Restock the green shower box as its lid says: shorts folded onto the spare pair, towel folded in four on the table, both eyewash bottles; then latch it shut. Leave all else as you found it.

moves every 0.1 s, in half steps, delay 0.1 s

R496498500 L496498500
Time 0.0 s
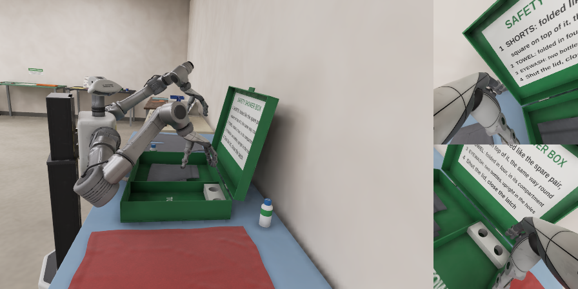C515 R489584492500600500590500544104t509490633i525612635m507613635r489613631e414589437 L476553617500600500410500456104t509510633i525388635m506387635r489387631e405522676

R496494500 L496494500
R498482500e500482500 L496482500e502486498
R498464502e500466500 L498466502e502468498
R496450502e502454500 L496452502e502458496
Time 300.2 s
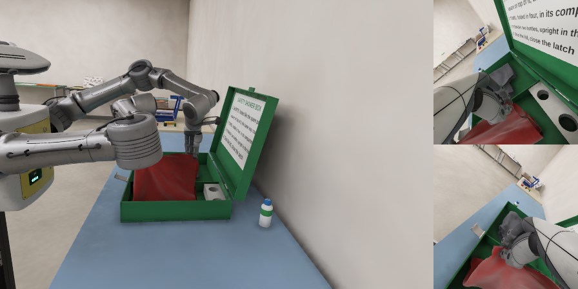C515 R434578493501600496482504598000t519549632i526563636m507562635r489555631e460534386 L485578503501600496518496402000t519451631i526438636m506439635r489446631e423504529

R496462506502500500500t504535479 L498462508502500502500t504466479
R495464510t504535479 L497462510t504466479
R495464512502500500500t504535479 L495464512502500500500t504466479
R495464514t504535479 L495464514t504466479
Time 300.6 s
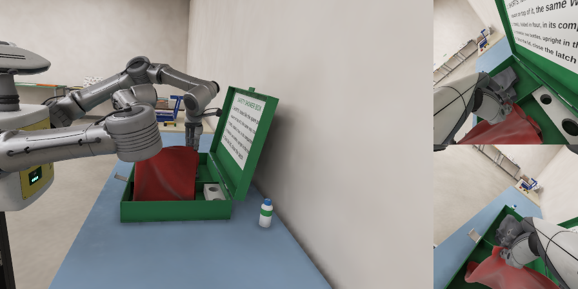C515 R434571495500600497482503598000t519549632i526563636m507562635r489555631e459530387 L485571504500600497517497402000t519451631i526438636m506439635r489446631e421501530

R495464514t504535479 L495466514502500500500t504466479
R493466516502500500500t504535479 L495466516t504466479
R493468518t504535479 L495466518502500500500t504466479
R493466520t504535478 L495466520502500500500t504466479e490486501
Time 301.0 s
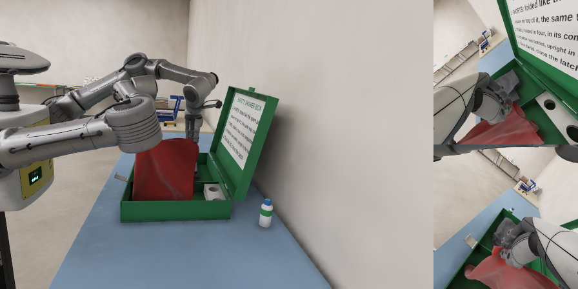C515 R433563499500600498482502598000t519549632i526563636m507562635r489555631e458526390 L484563508500600498517498402000t519451631i526438636m506439635r489446631e419497531

R493466520502500500500t504535478 L495468522t504466479e490482497
R491468523t504535479 L493468522502500500500t504466479e488478493
R493470522502500500500t504535479 L493468522t504466479e486480495
R493472524t504535479 L493470524502500500500t504466479e490486501
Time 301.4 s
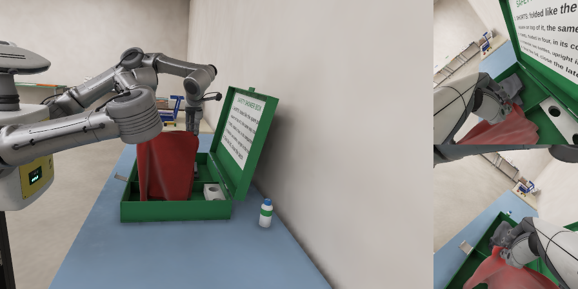C515 R432556504500600499482501598000t519549632i526563636m507562635r489555631e457523395 L483557513500600499517499402000t519451631i526438636m506439635r489446631e415492532

R491472525502500500500t504535479 L494472526t504466479
R493478518t504535478 L495478520502500500500t504466479
R494490508t504535478 Lt504466479
Rt504535479 Lt504466479
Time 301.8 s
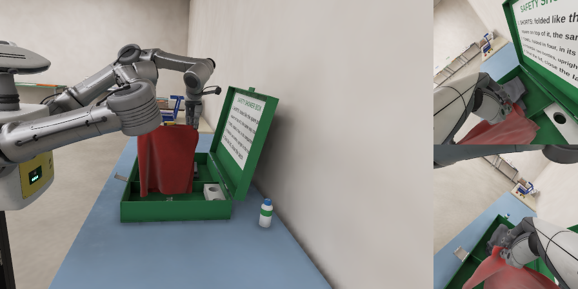C515 R431552509500600500482500598000t519549632i526563636m507562635r489555631e455519400 L482552518500600500517500402000t519451631i526438636m506439635r489446631e412489533

Rt504535479 Lt504466479
Rt504535479 Lt504466479
Rt504535478 Lt504466479
Rt504535478 Lt504466479
